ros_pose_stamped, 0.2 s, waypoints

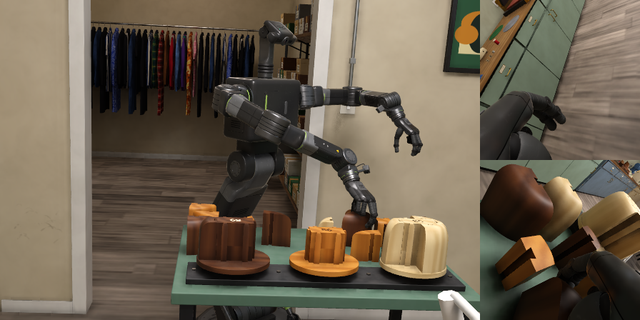R 554 -56 79, 3 -11 -99, 99 -15 5, 54, tips 15 10 125, 24 79 126, 6 79 126, -10 40 66, -21 39 60. L 420 421 260, 0 1 -100, -100 -1 0, 61, tips 16 -9 124, 24 -85 126, 6 -85 125, -10 -40 66, -22 -39 60. Base. Camera 1531 -1562 623, -71 67 -20, 68 73 5
right_pose: {position: {x: 0.5540, y: -0.0561, z: 0.0794}, orientation: {x: 0.757, y: 0.651, z: -0.023, w: 0.050}}
right_gripper: {position: 0.0539}
right_thumb: {thumb_x: 0.0149, thumb_y: 0.0104, thumb_z: 0.1246}
right_index: {index_x: 0.0240, index_y: 0.0793, index_z: 0.1257}
right_middle: {middle_x: 0.0063, middle_y: 0.0792, middle_z: 0.1256}
right_ring: {ring_x: -0.0102, ring_y: 0.0400, ring_z: 0.0658}
right_little: {little_x: -0.0211, little_y: 0.0387, little_z: 0.0598}
left_pose: {position: {x: 0.4200, y: 0.4212, z: 0.2600}, orientation: {x: -0.709, y: 0.705, z: 0.002, w: 0.004}}
left_gripper: {position: 0.0614}
left_thumb: {thumb_x: 0.0157, thumb_y: -0.0087, thumb_z: 0.1243}
left_index: {index_x: 0.0240, index_y: -0.0852, index_z: 0.1255}
left_middle: {middle_x: 0.0060, middle_y: -0.0851, middle_z: 0.1255}
left_ring: {ring_x: -0.0096, ring_y: -0.0401, ring_z: 0.0656}
left_little: {little_x: -0.0216, little_y: -0.0393, little_z: 0.0596}
base: {forward: 0.0000, left: 0.0000, turn_left: 0.000}

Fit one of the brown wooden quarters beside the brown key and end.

right_pose: {position: {x: 0.5537, y: -0.0561, z: 0.0795}, orientation: {x: 0.757, y: 0.651, z: -0.023, w: 0.050}}
right_gripper: {position: 0.0351}
right_thumb: {thumb_x: 0.0179, thumb_y: 0.0515, thumb_z: 0.1135}
right_index: {index_x: 0.0220, index_y: 0.0610, index_z: 0.1216}
right_middle: {middle_x: 0.0052, middle_y: 0.0587, middle_z: 0.1193}
right_ring: {ring_x: -0.0102, ring_y: 0.0400, ring_z: 0.0628}
right_little: {little_x: -0.0202, little_y: 0.0387, little_z: 0.0568}
left_pose: {position: {x: 0.4197, y: 0.4213, z: 0.2600}, orientation: {x: -0.709, y: 0.705, z: 0.002, w: 0.004}}
left_gripper: {position: 0.0613}
left_thumb: {thumb_x: 0.0157, thumb_y: -0.0088, thumb_z: 0.1247}
left_index: {index_x: 0.0239, index_y: -0.0849, index_z: 0.1255}
left_middle: {middle_x: 0.0060, middle_y: -0.0853, middle_z: 0.1255}
left_ring: {ring_x: -0.0096, ring_y: -0.0402, ring_z: 0.0657}
left_little: {little_x: -0.0215, little_y: -0.0394, little_z: 0.0593}
